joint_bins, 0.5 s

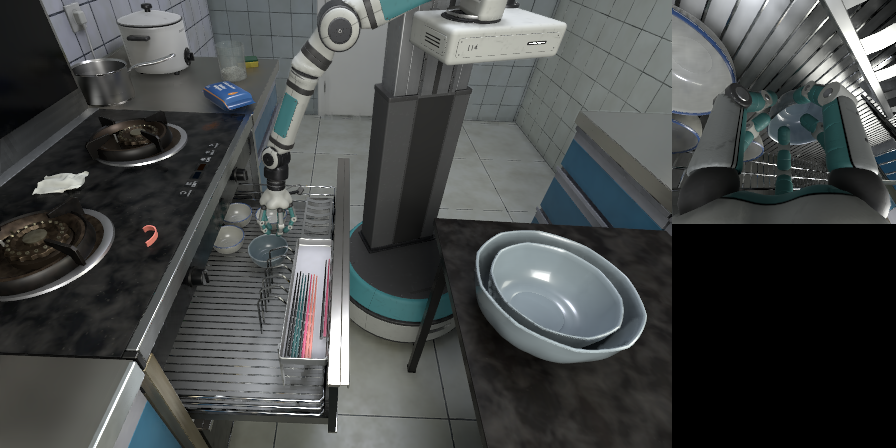R joints 102 104 54 39 21 -108, -1 -533 83, 20 -12 -97, 83 -50 24, 42, tips 0 -27 147, 29 -9 146, 18 24 146, -18 24 146, -26 -8 147. Torso joints 786. Camera 930 -634 906, -71 24 -66, 30 95 2

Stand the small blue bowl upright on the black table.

126 155 87 109 138 151 38 128 135 128 122 130 128 125 123 128 131 123 128 135 130 128 128
